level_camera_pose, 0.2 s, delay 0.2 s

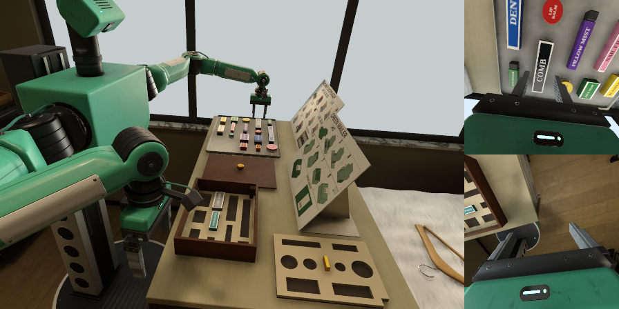R -134 434 392, 1 100 0, -19 0 -98, 110. L 175 582 1475, 0 100 0, -100 0 8, 48. Base. Camera 1469, 2 49 87, 100 -4 0
R467609348501600500481500402110 L544646619500600500400500508048 B500500500

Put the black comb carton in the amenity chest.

L544655618
